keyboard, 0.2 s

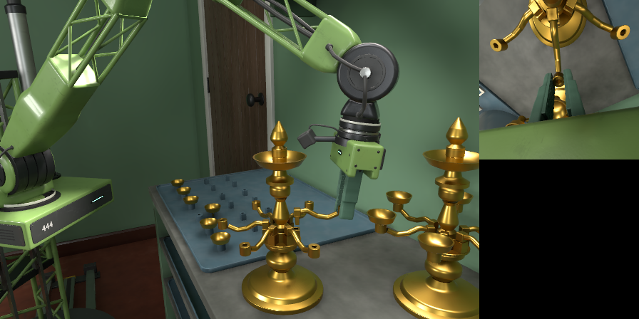R 165 265 589, -15 99 -1, -2 0 100, 17. Base. Camera 1170, -1 25 97, 100 5 0

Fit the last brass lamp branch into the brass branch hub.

> a2 f2 x10
